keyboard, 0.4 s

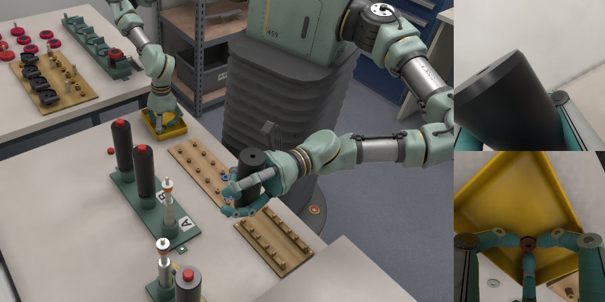R -152 864 996, 0 100 0, 82 0 -58, 26, tips 0 -23 132, 17 10 132, -18 10 132. L 35 549 461, -86 0 -50, -50 0 86, 30, tips 0 -14 123, 19 -14 147, -28 -14 147. Base. Camera 871, 5 69 72, 100 -7 0

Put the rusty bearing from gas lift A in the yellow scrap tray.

R> a1 r6 s1 z4 L> z7
